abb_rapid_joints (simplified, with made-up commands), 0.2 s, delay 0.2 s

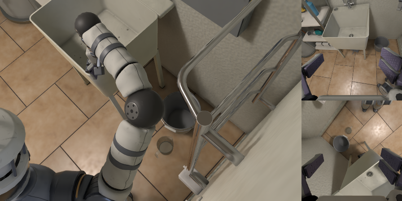R joints 158 28 53 84 -48 -95 39, 417 -195 1016, -6 -8 -100, -4 100 -8, 120. L joints 145 77 119 130 112 92 26, 312 233 1132, 69 -32 -65, -54 -82 -18, 120. Torso joints 403. Camera 14 -420 1773, 37 12 -92, 6 -99 -10
T_ROB_R: MoveAbsJ [158.5,28.1,53.3,84.0,-47.7,-94.7,38.8], v10, fine, tool0;
T_ROB_R: g_MoveTo 120.0;
T_ROB_L: MoveAbsJ [145.2,76.7,119.3,130.0,112.1,91.5,26.1], v10, fine, tool0;
T_ROB_L: g_MoveTo 120.0;
Set_torso [402.8];

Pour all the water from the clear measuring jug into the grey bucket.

T_ROB_R: MoveAbsJ [138.4,11.1,30.8,83.4,-56.4,-63.8,26.0], v800, fine, tool0;
T_ROB_L: MoveAbsJ [145.3,76.6,119.5,129.9,112.3,91.7,26.1], v10, fine, tool0;
Set_torso [402.0];
